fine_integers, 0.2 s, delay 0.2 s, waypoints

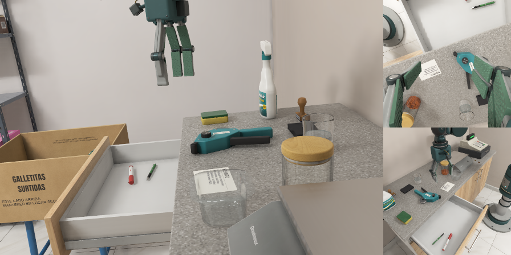R 903 278 1147, -2 0 -100, 91 41 -2, 120. Camera 306 -412 1287, 65 70 -30, 71 -70 -10
90304,27771,114682,-16988,-26297,173,12049

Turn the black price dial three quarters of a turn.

96897,27527,108860,-20954,-23376,-27,12051
